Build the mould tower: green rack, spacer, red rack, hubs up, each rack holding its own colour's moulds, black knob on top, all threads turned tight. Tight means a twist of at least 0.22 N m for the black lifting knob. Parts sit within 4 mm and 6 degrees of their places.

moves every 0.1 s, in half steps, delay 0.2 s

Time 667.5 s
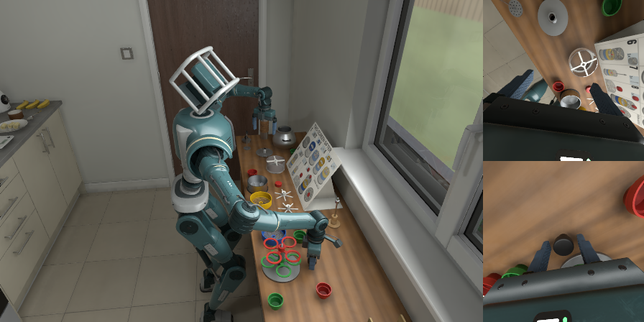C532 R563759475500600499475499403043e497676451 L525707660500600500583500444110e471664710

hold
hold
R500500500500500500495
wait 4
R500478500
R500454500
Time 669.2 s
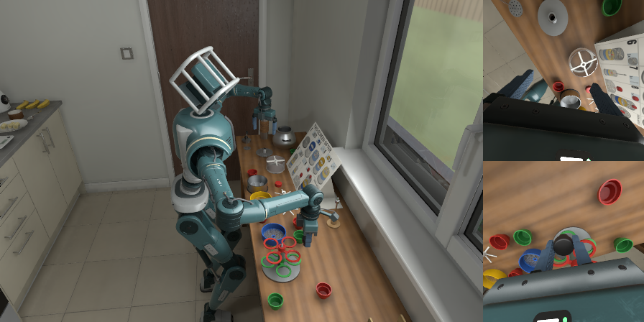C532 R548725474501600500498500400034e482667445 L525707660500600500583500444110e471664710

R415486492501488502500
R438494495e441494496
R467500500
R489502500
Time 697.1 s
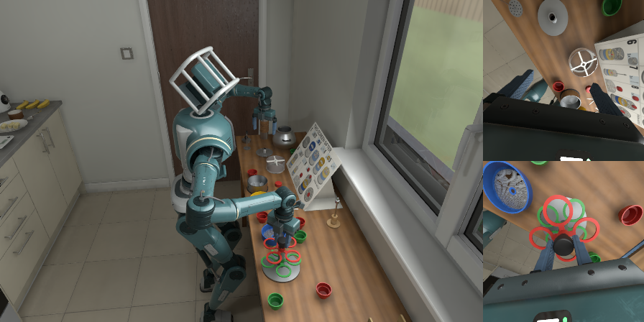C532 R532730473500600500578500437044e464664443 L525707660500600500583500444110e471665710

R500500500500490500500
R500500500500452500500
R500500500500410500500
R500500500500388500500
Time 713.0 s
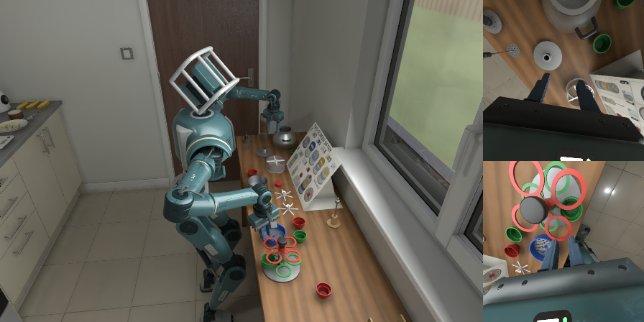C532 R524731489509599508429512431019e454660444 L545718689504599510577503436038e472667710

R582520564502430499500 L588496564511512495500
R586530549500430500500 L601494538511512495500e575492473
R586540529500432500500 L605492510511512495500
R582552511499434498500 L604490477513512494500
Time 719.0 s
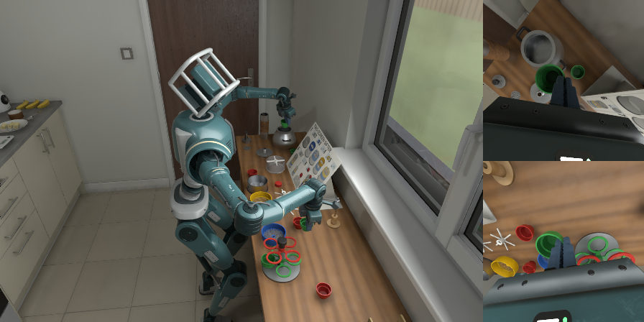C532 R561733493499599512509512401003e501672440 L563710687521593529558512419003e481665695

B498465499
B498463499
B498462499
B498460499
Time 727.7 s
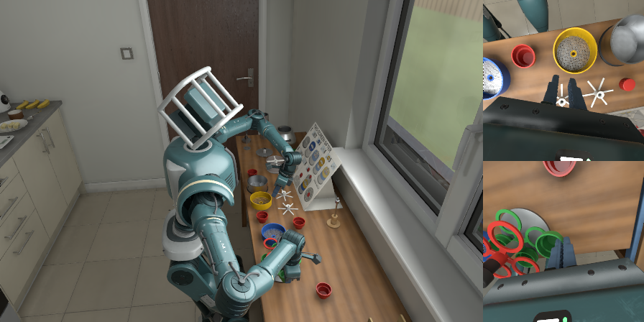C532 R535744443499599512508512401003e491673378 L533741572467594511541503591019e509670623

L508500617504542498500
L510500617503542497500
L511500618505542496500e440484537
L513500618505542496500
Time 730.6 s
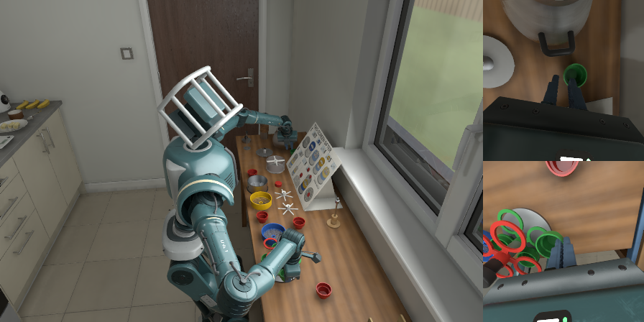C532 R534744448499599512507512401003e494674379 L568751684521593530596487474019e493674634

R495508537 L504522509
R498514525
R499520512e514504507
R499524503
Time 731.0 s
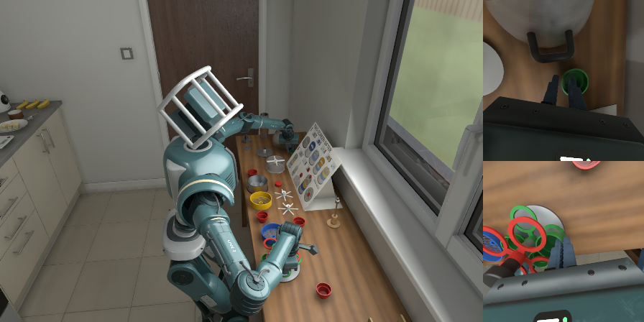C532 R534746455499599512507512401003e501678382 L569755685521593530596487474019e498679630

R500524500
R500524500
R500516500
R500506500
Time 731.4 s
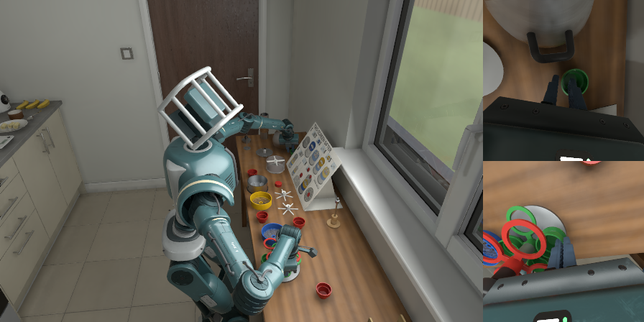C532 R534752455499599512507512401003e502679383 L569755685521593530596487474019e498679630

hold
R500500500500500500510 L500500500500500500481
hold
hold
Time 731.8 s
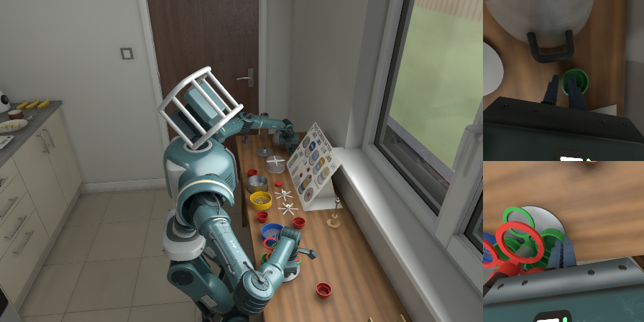C532 R534752455499599512507512401004e502679383 L569755685521593530596487474019e498679630

hold
hold
hold
hold
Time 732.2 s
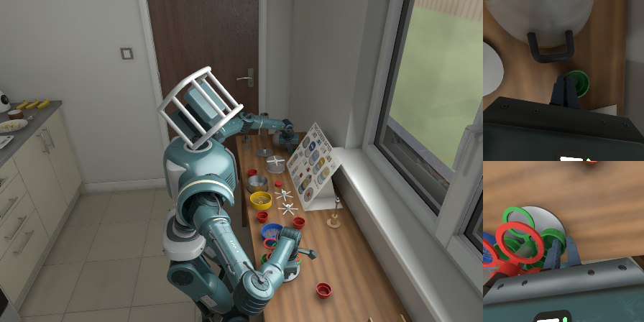C532 R534752455499599512507512401013e502679383 L569755685521593530596487474003e498679630

hold
R501482497 L500478500
R506466493 L499454498500496500500
R527458478 L492424493500484500500
R551466463500500500506 L484410481500472500500
R573478453 L469412461500460500500
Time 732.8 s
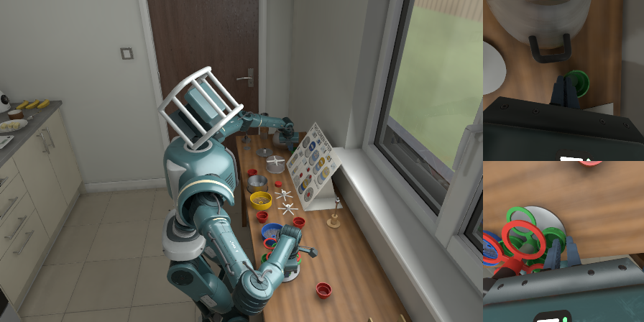C532 R535747454499599512508512401013e501677382 L569749685520593530596487476003e494674633

R578490450e502496499 L454428440498454501500e444450526
R584496448e511496504 L442454423498450501500
R584502448499500498500e520498510 L438476410498450501500
R584510452 L439494402499450503500
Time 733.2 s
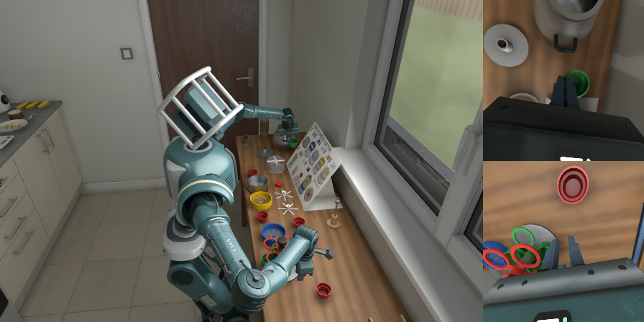C532 R549743445499599512507512401019e502675382 L561732676511593534599487504003e483664639

R573516457 L448498396499450503500
R549528473 L457502392499450503500
R524534489 L466502388500450500500
R506524499 L471502385498450501500
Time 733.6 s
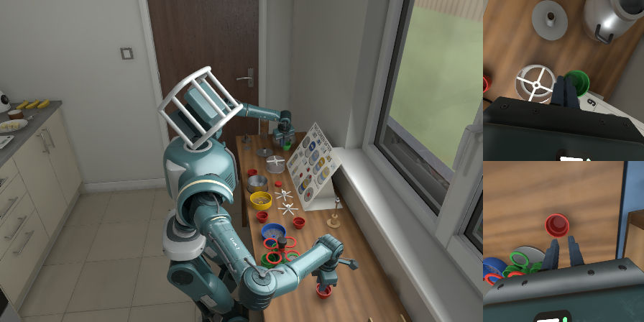C532 R566746435499599512508512401019e507677385 L549730653496593536590488542003e477663640

L475502384498448501500e534490488
L479502384498450501500
L483502382499450503500
L486502383499450503500
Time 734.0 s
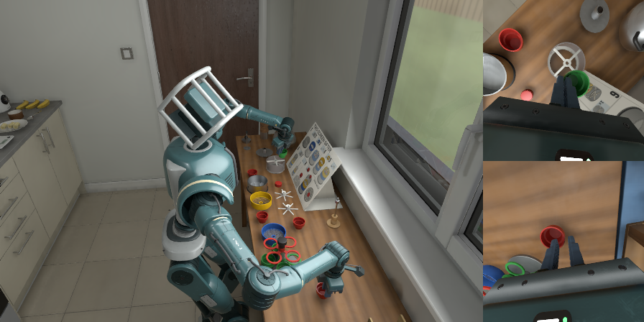C532 R567749435500599512508512401019e507678386 L543730633485593533572488568003e483662638

L488500384500450500500
L492500383500452500500
L493500384500456500500
L495500384498468501500e557496465
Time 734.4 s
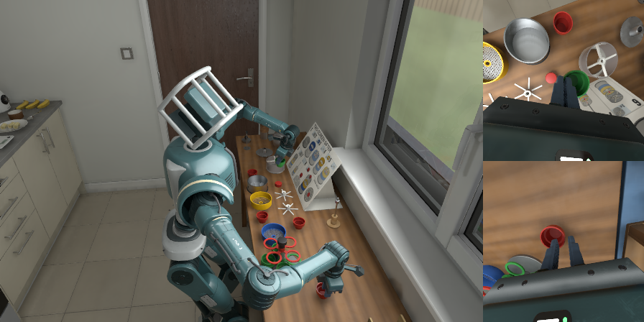C532 R567749435500599512508512401019e507678386 L540730606473593525541488590003e494662634

L495500385498482501500e558496460
L496500387e559494455
L496502387500498500500e562500447
L496500387
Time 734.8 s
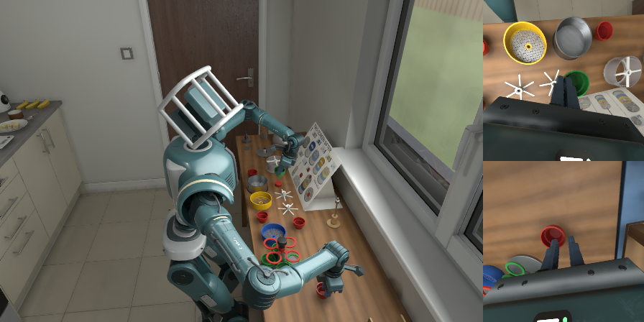C532 R567749435500599512508512401019e507678386 L539730585469593520527488596003e506662625

L496500387
L497500389
L497500389
L497500389
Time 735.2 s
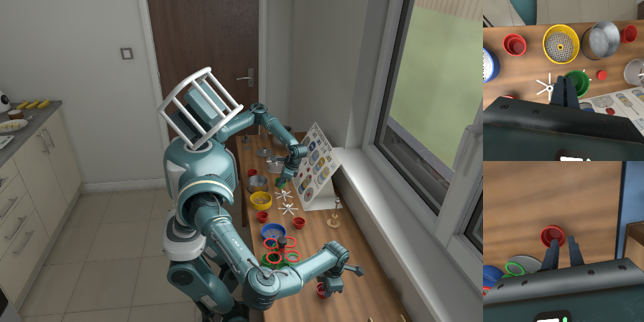C532 R567749435500599512508512401019e507678386 L538730561469593520526488596003e519662612

L496500387
L496500392
L498500395
L496500416
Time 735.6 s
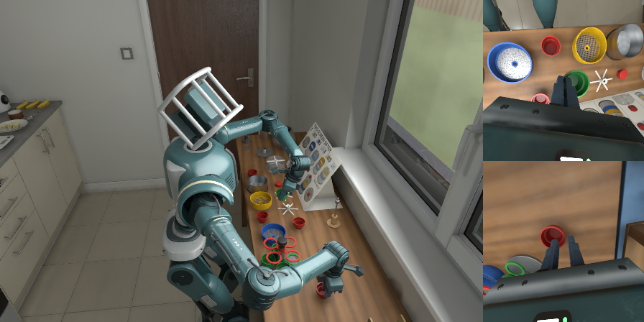C532 R567749435500599512508512401019e507678386 L537730538469593520526488596003e529664594

L497500437
R500500500 L498500468
hold
hold
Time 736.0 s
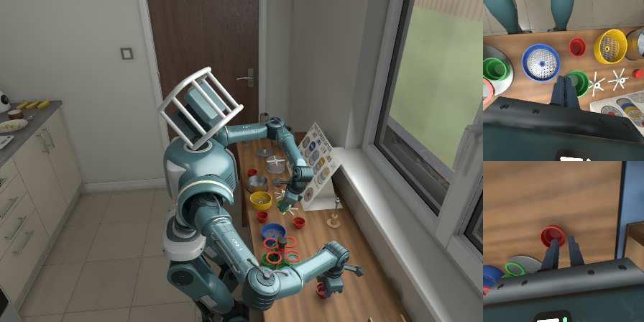C532 R567749435500599512508512401019e507678386 L537730522469593520526488596003e533665582

hold
hold
hold
R503514501
R505528502
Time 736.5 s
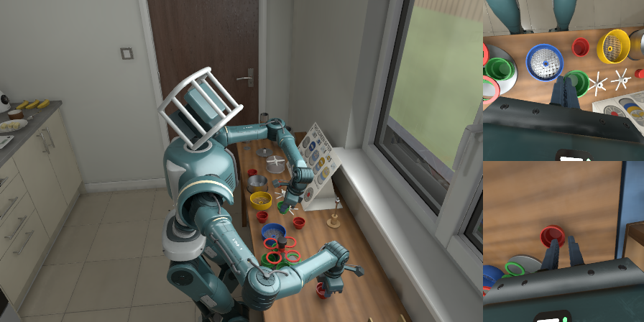C532 R567750435500599512507512401019e507678386 L537730522469593520526488596003e533665582

R503538503 L502500499
R502534504
R499522503
hold
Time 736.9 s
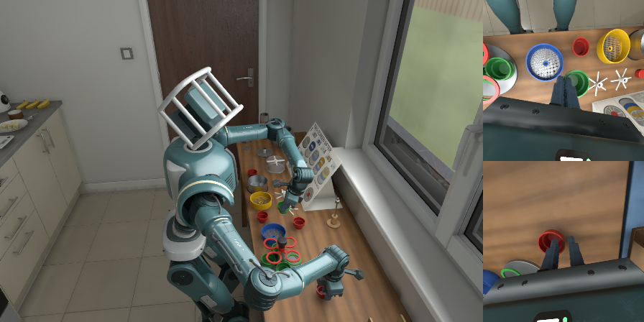C532 R568756435500599512507512401019e509681387 L537730522469593520526488596003e533665582

hold
R500500500500500500481
hold
hold
hold
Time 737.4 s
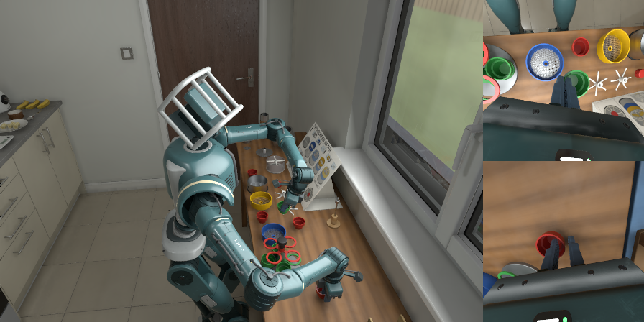C532 R568757435500599512508512401009e509681387 L537730522469593520526488596003e533665582

hold
hold
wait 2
R500484500 L514500487500486500500
R500466500 L528500470500472500500
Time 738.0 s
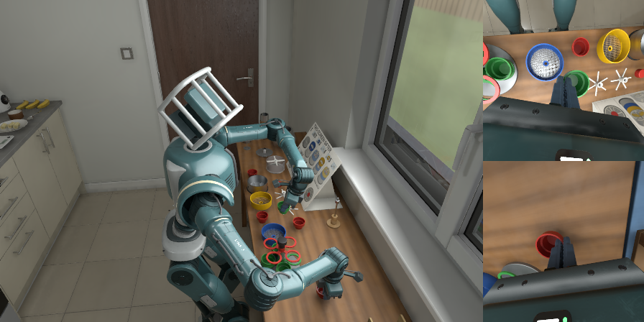C532 R568757435500599512508512401003e509681387 L537730522469593520526488596003e533665582

R500444500 L542500452500456500500
R500432500 L548500442499444498500
R500424500e494468492 L552500436499436498500
R500428500 L551500434502436499500
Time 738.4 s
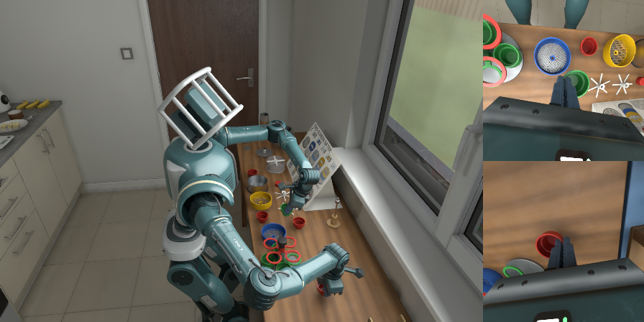C532 R567749435500599512508512401003e508678386 L543730515465593512503488599003e534667576

R500440500 L549500431500436500500
R500458500 L545502426499436498500
R500476500 L539500422499436498500
L531500419500438500500
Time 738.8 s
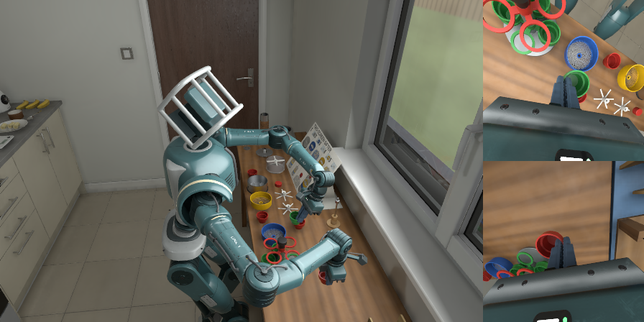C532 R568734435500599512507512401003e507673385 L555730498464593493453488587003e535669565

L522504419500438500500
L515512418500436500500
L509532430500438500500
L507550444500442500500
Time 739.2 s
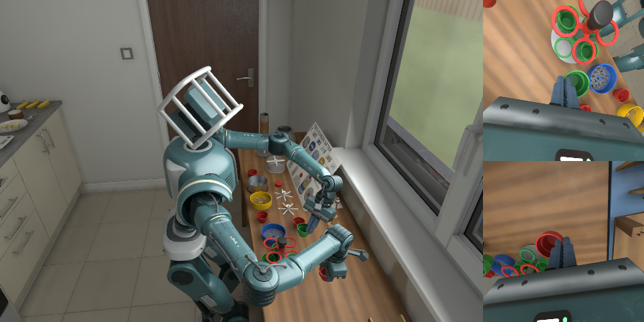C532 R568733435500599512507512401003e507673385 L560731482470593479420487558003e534670555

L505554467500462500500
L503546488499484498500
L501528497499496498500
hold
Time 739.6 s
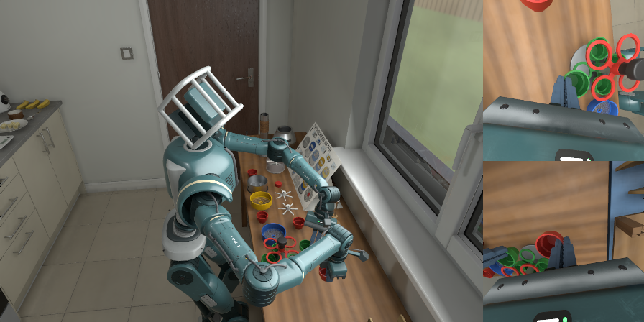C532 R568733435500599512507512401003e507673385 L561741473477593471406487533003e533675551

hold
hold
L499500503
hold
hold
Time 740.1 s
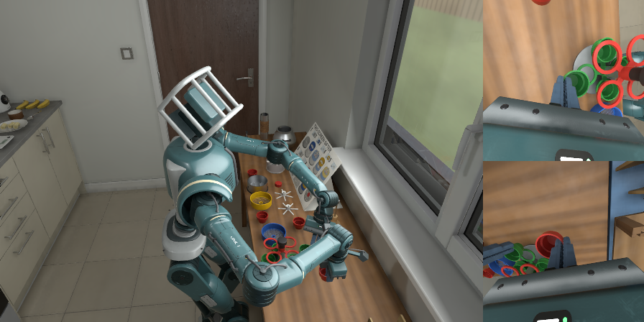C532 R568733435500599512507512401003e507673385 L561742473478593471406488533003e533676552

hold
L483500497
L465500492
L454502491
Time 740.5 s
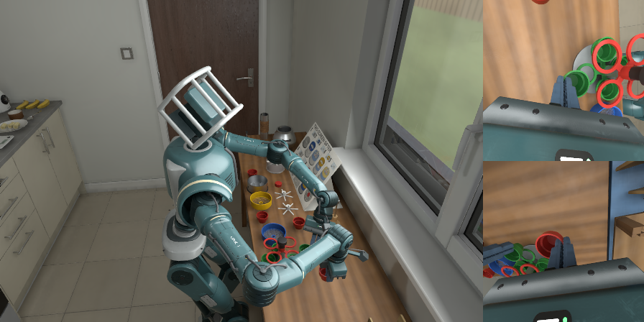C532 R568733435500599512507512401003e507673385 L560742473478593471406488533003e533676552

L453504493
L461510496
L475514498
L488520499
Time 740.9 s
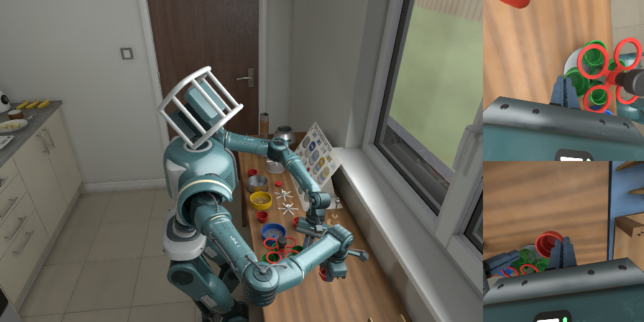C532 R568733435500599512507512401003e507673385 L551743472478593471406488533003e533675556

L497524499
L500526500
L500524500500500500510
L500514500
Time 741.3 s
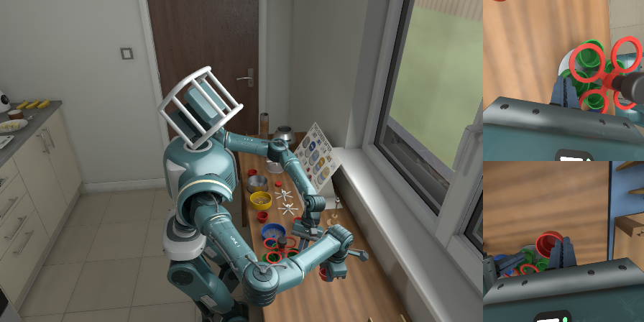C532 R568733435500599512507512401003e507673385 L549747472478593471406488533003e533678555

hold
L500500500
hold
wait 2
R493486510500498500500 L505482506
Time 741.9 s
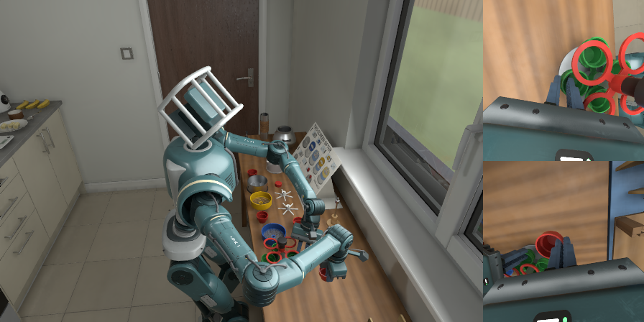C532 R568733435500599512507512401003e507673385 L549750472478593471406488533013e533679555

R485474520500490500500 L510464517502504499500
R469476538500468500500 L521456545503518497500
R456486553500448500500 L528464571504536494506
R451494560501436502500 L532480593506550489500
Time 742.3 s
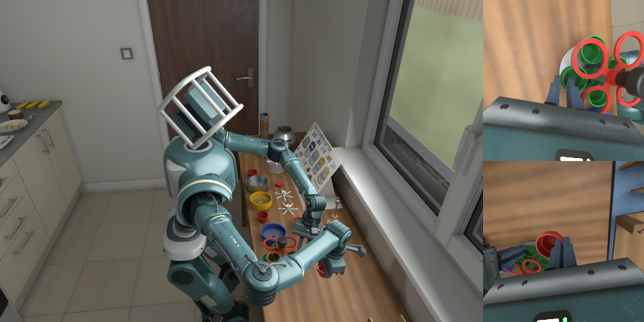C532 R564729439499599512517512402003e507672385 L551744476477594473408489537013e534675558

R451496560503438501500 L524492604505558487500
R456498553503458501500 L497500603504560485500
R465498543500482500500 L466500597504560485500
R480500527 L438500584501562484500
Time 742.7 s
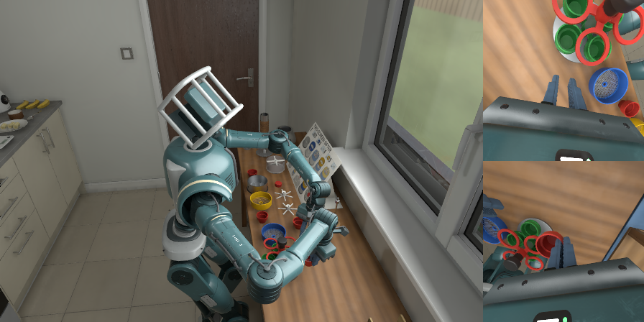C532 R554728453494599511555512417003e510673387 L554741499479597486432496573019e534671570

L426500574500562485500
L424502575498562486500e483474576
L431500578498560486500
L436500585496558486500
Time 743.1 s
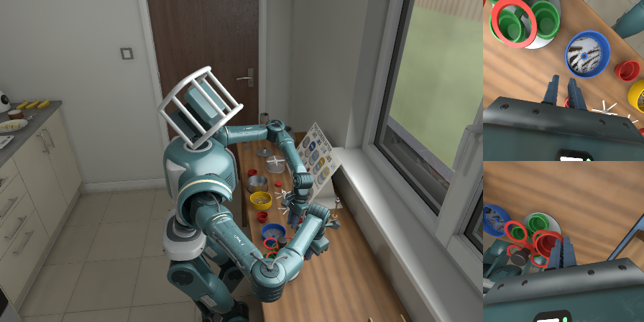C532 R552728455494599511555512418003e512673388 L541741513485599493465501594019e532666587

L439502588494560487500
L446502587490558489500
L447504591490560489500
L448508588490556489500
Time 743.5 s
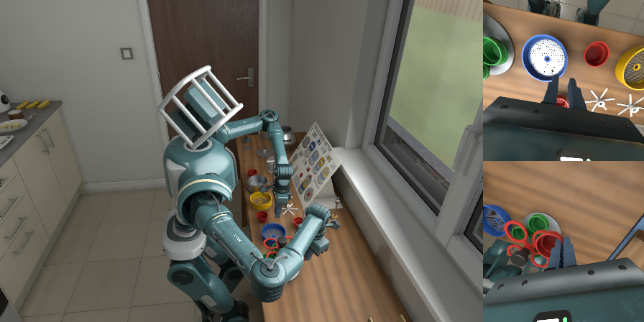C532 R552729455494599511555512418003e512673388 L528742534493599493512508599019e523663606

L452516577490550493500
L466528551494532496500e453506550
L480536524497516499500
L494526505
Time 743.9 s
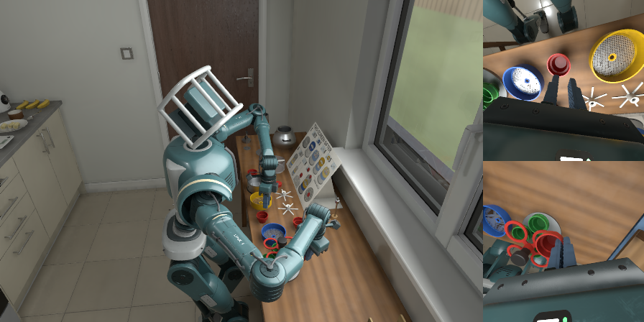C532 R552728455494599510555512418003e512673388 L519746547495599488541513590019e510664622

L498512501
hold
hold
hold
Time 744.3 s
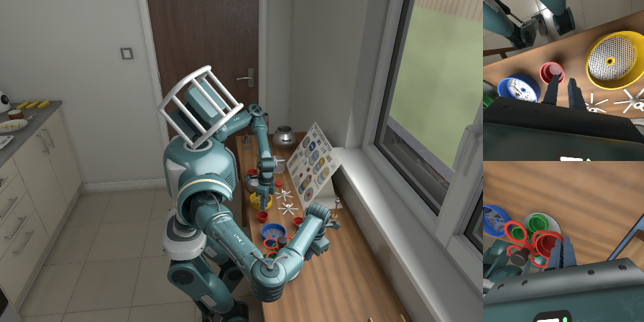C532 R552728455494599510555512418003e512673388 L519749548495599489542513590019e510665622

R487500510 L502514499
R475500523 L503530497
R467502529 L502538495
R471508527 L500534496
R480514518 L499522498
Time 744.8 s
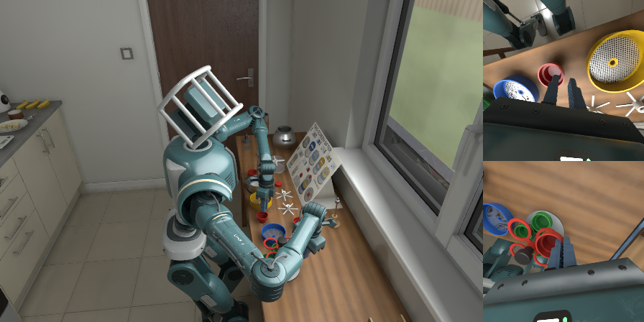C532 R547729459494599510555512417003e512673389 L519754547494599489542513590019e511668621

R491520509
R496524502
R497524499
R499524498
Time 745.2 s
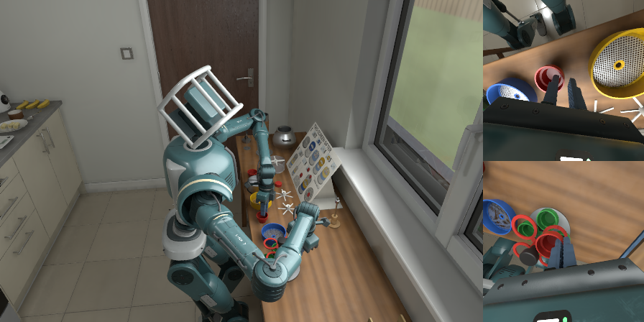C532 R545732461494599511555512418003e513675389 L519756547495599489542513590019e512670620

R500522500
R500514500
R500506500
hold
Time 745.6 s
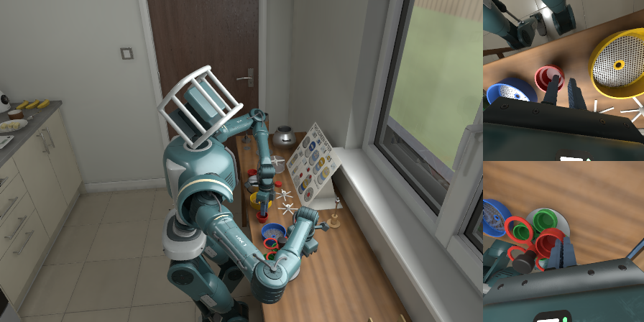C532 R545737461494599510555512418003e513677389 L519756547495599489542513590019e512670620

R500500500500500500510 L500500500500500500481
hold
hold
hold
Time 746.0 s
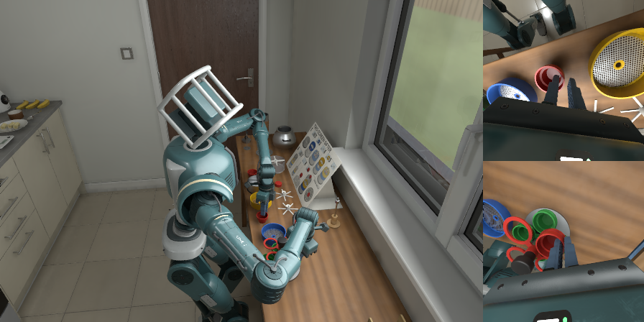C532 R545737461494599511555512418013e513677389 L519756547495599489542513590009e512670620

hold
hold
R503480497 L499480498
R503460488 L503458497
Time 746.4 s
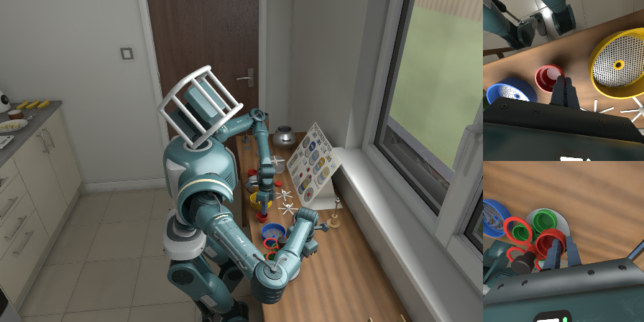C532 R545737461494599510555512418013e513677389 L519756547494599489542512590003e512670620

R507456457496500495500 L508434488500504500500
R508468426490500493500 L514420474500508500500
R510492407488500492500 L526420452500510500500e532452463
R507520411486500493500e449488471 L539430436500512500500e545454444
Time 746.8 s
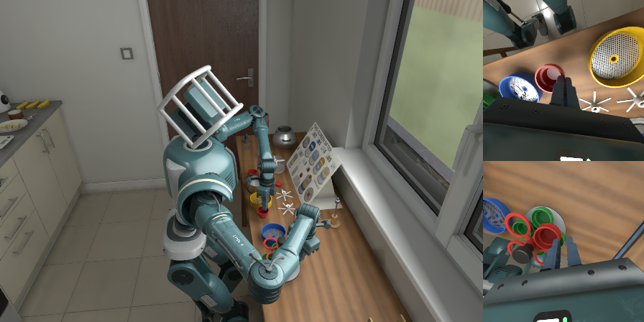C532 R546729450497600506556507417013e507673385 L521742543495599489545512588003e512664620

R505540440489500494500 L545446422500514500500
R503542474 L547458416500512500500
R499532494 L551470410500512500500
L553478409500512500500
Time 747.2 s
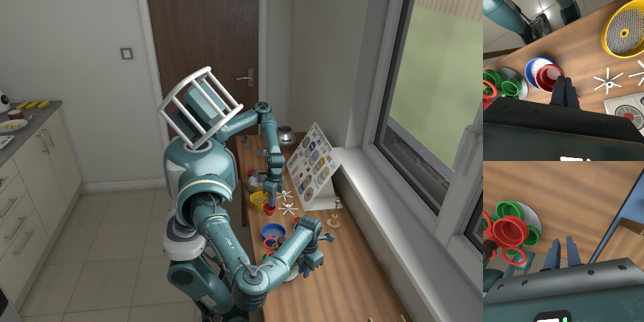C532 R547735440500600500556500417013e500672381 L529732529493599490552512584003e522657606

L550486408500512500500
L551488410499512498500
L551492410497512499500
L549496416497510499500
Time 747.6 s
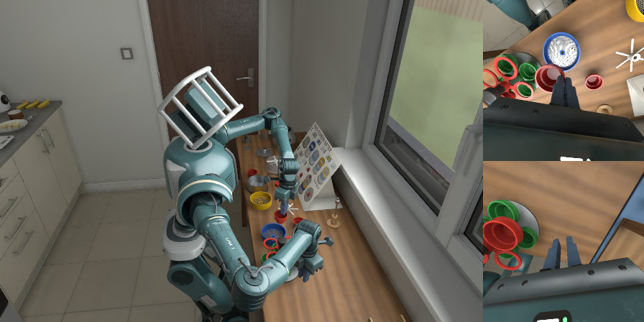C532 R547737440500600500556500417013e500673381 L539728510492599491559512580003e531657588

L541498431499508498500
L528498452
L515500475
R500500500
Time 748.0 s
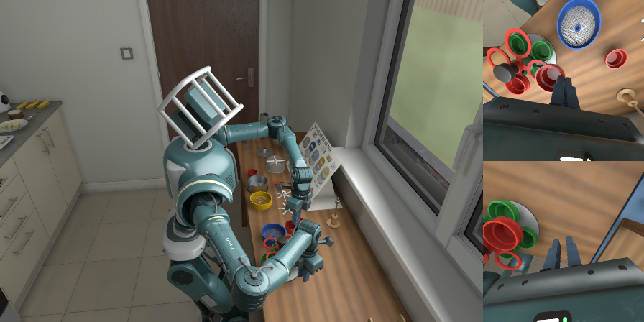C532 R547737440500600500556500417013e500673381 L548727494492599491564512576003e534659572

L500500500
hold
hold
hold
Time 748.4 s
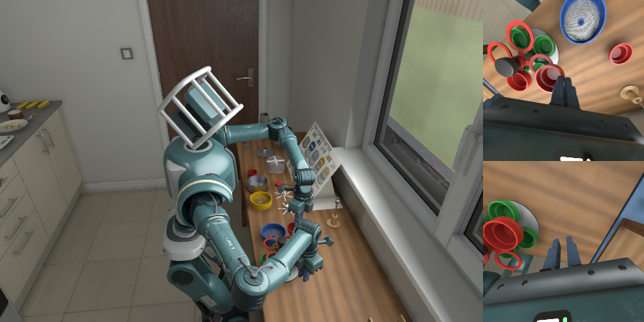C532 R547737440500600500556500417013e500672381 L548727494493599490564512576003e534660571

L490500489
L480500476
L474504468
L478508471
L484516481
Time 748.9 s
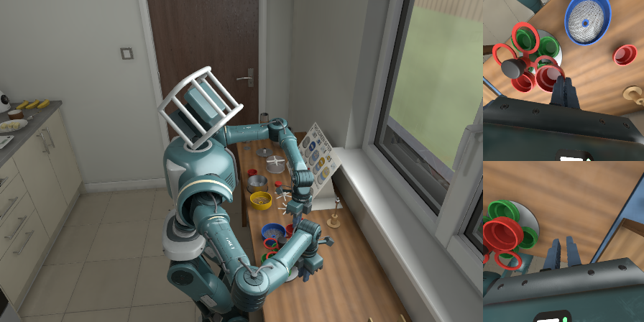C532 R547737440500600500556500417013e500673381 L545728490493599491564512576003e534660568

L492520493e500504491
L497522499e500504496
L499522498
L500524500
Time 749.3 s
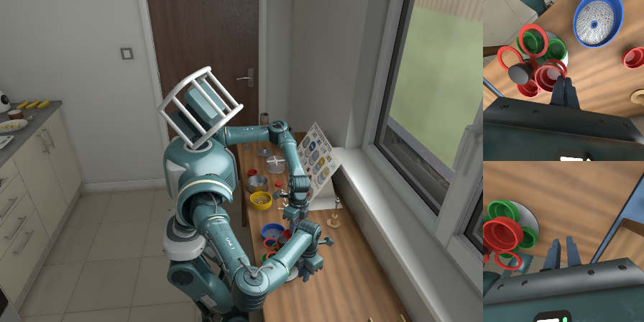C532 R547737440500600500556500417013e500673381 L543731488493599491564512576003e534661566

L500522500500500500510
L500514500
L500506500
hold
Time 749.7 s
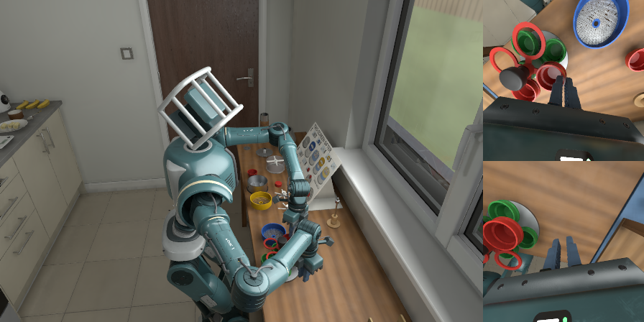C532 R547737440500600500556500417013e500673381 L543736488492599491564512576013e535663565

hold
hold
R513500518501500502506 L502478504
R529500539503502501500 L501456511
R546500567503504501500 L494442534502500499500
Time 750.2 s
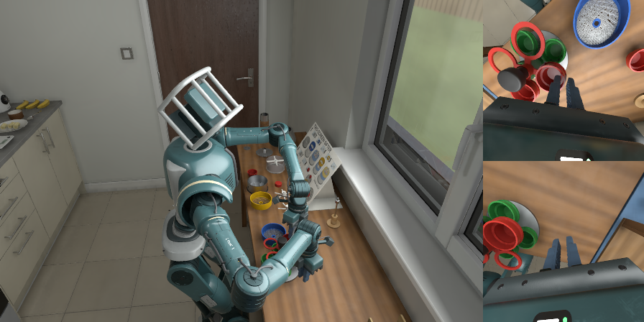C532 R548737441500600500556500417017e502673382 L543734488492599491564512576013e535662565

R557500584503506501500 L482442561504500498500
R559500598503506503500 L471452584505500497500
R555500605503506503500 L463464596505500496500
R545500607503506501500 L459476601505500496500
